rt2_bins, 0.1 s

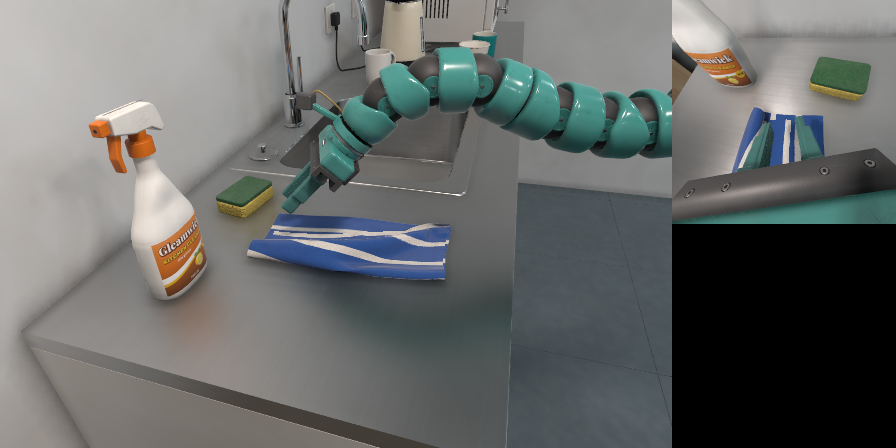R 927 42 980, 66 26 -70, 37 -93 0, 31. Camera 629 626 1350, 30 -78 -55, -94 -33 -5

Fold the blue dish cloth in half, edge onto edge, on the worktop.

0 132 130 126 128 128 128 183
